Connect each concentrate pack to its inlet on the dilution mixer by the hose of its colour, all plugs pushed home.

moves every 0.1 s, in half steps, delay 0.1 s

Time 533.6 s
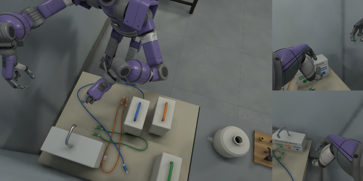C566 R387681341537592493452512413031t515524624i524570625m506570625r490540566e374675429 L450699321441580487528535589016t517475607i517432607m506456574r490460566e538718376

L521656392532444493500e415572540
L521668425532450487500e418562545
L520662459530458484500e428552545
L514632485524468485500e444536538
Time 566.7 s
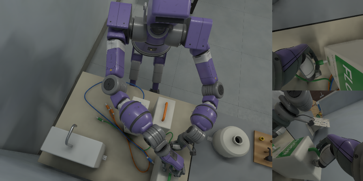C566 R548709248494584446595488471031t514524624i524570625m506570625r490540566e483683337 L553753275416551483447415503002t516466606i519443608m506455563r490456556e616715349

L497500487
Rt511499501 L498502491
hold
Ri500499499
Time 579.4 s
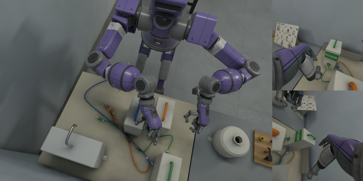C566 R517688289466583456562484423072t515488623i515606624m506543574r490540566e463680373 L569705300447582477460499591011t517472606i517434608m507457574r490460566e650686363

hold
hold
hold
hold
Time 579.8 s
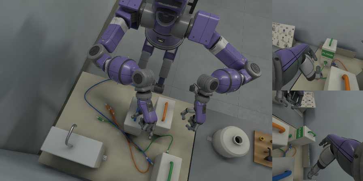C566 R514689292465583457559484421072t515488623i515606624m506543574r490540566e463680375 L567705300447582479462499593011t517472606i517434608m507457574r490460566e650686362

hold
hold
hold
hold
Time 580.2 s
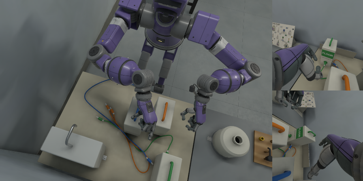C566 R514689292464583457559484421072t515488623i515606624m506543574r490540566e463680375 L567705301447582479462499593011t517472606i517434608m507457574r490460566e650686362

hold
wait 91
Ri500497501 L498500500
R493504505501504496500t500506502i500488502 L492496500497502497500
R481508512502508492500t500511501i500483499 L484490500493506494500
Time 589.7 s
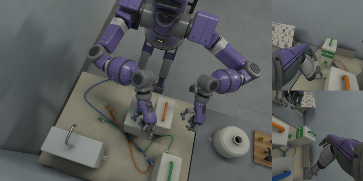C566 R514689292465583457559484421071t515488623i515604624m506543574r490540566e463680375 L567705301447582479462499593011t517472606i517434608m507457574r490460566e650687362

R466516521501512488500t500511501i500485496 L469482499490512491500
R454522530502518482500t500511500i500489489 L455476498486516489500
R442530538503524476500t500509496i501489484 L443470497481522483500
R433534542504526474500t500511489i501489487 L435464497478524481500
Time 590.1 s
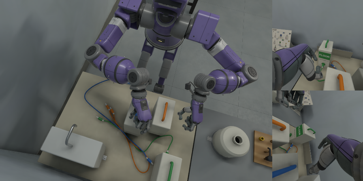C566 R507692297469587461549479415047t515501624i515584618m506543574r490540566e456686381 L560701300451584477471510595011t517472606i517434608m507457574r490460566e643690356

R430538544504528474500t501512483i502490493 L431464498476524480500
R432540544504528472500t501509486i501490499 L431466498476524480500
R435544542504528472500t501511491i501495500e456536560 L431472498476526480500
R433548542504528472500t501510497i501495500e456534566 L429478498476526480500
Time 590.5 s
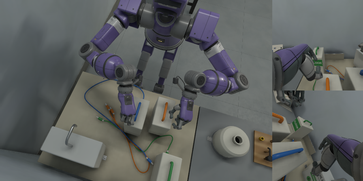C566 R493701306480593469526474407026t516515608i517570608m506543574r490540566e446695393 L546694300459586470491529595011t517472606i517434608m507457574r490460566e631692347

R435548542504528472500t501511499i500497500 L425484497476526480500
R435548542504528472500t499500499i500496498 L424488499475526482500
R435550542504528472500t500507497i502489495m500500498r500500498 L424490499475526482500e446494475
R437550541504528472500t500498500i500499500m500501500r500499500 L424492499477524482500e450490476
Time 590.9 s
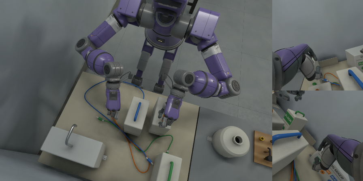C566 R480711316494596474501474403016t517524606i517566607m506543574r490540566e438702408 L530691299465586463514545588011t517472606i517434608m507457574r490460566e619692341

R437550543504528472500t501502501m500500501 L425492497478524481500
R435550542502528472500t500500501i499502502m500500501r500500501 L425492497476526480500
R437550543502528474500t501510497i502491496m500500498r500501498 L425490497475526482500
R439552541504528474500t500502500i500501500m500500501r500501500 L424492499475526482500
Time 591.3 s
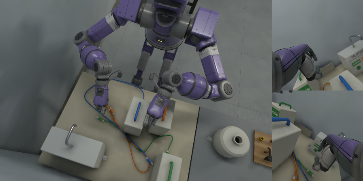C566 R467721325509597475477478405012t517527606i518564607m506543574r490540566e433706424 L515689298469583454537555575011t517472606i517434608m507457574r490460566e608690337

R440554539504528472500m500500501e483498572 L426496499478526481500
R440558539504528472500 L427500498478524481500
R440560539504528472500i499503501 L427508498475526482500e459484491
R444560538504528474500 L426514499475526482500e459488493
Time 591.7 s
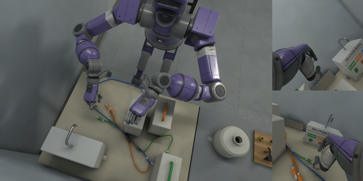C566 R455733333523594475454488412011t517529606i518565607m506543574r490541566e431705439 L499688298472579446557559557011t517472606i517434608m507457574r490460566e598687334

R451562534503524476500 L429518498476526480500
R461562528503520480500 L429522498478526481500
R474554517501514486500 L439520498479522485500
R486548509502510490500 L447520498483520486500
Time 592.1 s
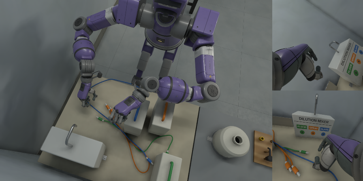C566 R446745340534590472439498420012t517528606i517566608m506543574r490541566e431706448 L484692297472573438574558535011t517472606i517434608m507457574r490460566e589686334

R496534501501506496500 L463514500488514489500
R502524498 L475508500491510494500
R502512498 L488504499
L496502499
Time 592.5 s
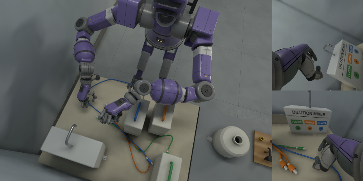C566 R445752340535589471437500423012t517528606i517566608m506543574r490541566e432708448 L477694297471569434580555522011t517472606i517434608m507457574r490460566e585686334

hold
hold
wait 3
R500498498 L500498498
hold
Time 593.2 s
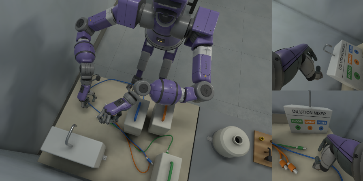C566 R445752340535589471437500423012t517528606i517566608m506543574r490541566e432708448 L477694297471569434580555522011t517472606i517434608m507457574r490460566e585686334

hold
hold
R503508497
R508518492
R514532485
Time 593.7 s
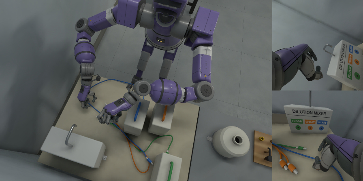C566 R446753339535589471437500423012t517528606i517566608m506543574r490541566e433710447 L477694296471569434580555522011t517472606i517434608m507457574r490460566e585686334

R517542481
R516544483500502500500
R511540488
R506528493
